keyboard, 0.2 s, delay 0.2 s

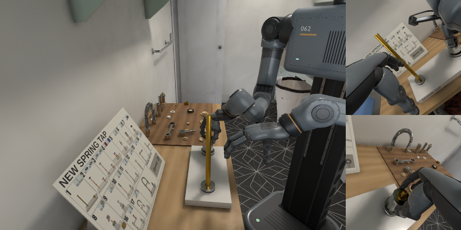R 126 466 755, -18 98 -9, -48 0 88, 25, tips 16 18 123, 26 74 125, 6 45 64, -14 43 56. L 201 386 513, -26 97 6, 94 26 -22, 96, tips 17 13 122, 29 -106 123, 6 -107 125, -18 -107 121. Base. Camera 570, -3 42 91, 100 6 0

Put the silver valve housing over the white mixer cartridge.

R> z12 thumb 1 -6 0 index 1 9 0 middle 0 -1 6 ring 0 -1 5
